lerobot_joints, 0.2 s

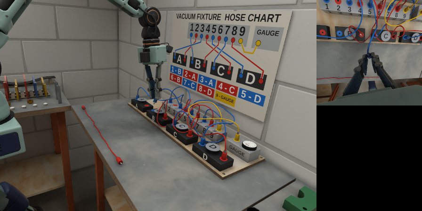R joints -16 34 -34 91 13 56 -26, 561 -116 1021, 4 -15 -99, 11 -98 15, 14. Torso joints 385. Base. Camera -4 -705 1287, 66 66 -36, 72 -69 6
{"j1.pos": -15.9, "j2.pos": 34.3, "j3.pos": -34.0, "j4.pos": 91.4, "j5.pos": 12.8, "j6.pos": 55.8, "j7.pos": -26.1, "grip.pos": 10, "t1.pos": 385.0, "forward.pos": 0.0, "left.pos": 0.0, "turn_left.pos": 0.0}

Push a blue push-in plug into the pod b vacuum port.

{"j1.pos": -19.4, "j2.pos": 30.4, "j3.pos": -34.0, "j4.pos": 97.3, "j5.pos": 17.0, "j6.pos": 44.0, "j7.pos": -21.4, "grip.pos": 0, "t1.pos": 384.6, "forward.pos": -0.1, "left.pos": 0.0, "turn_left.pos": 0.0}
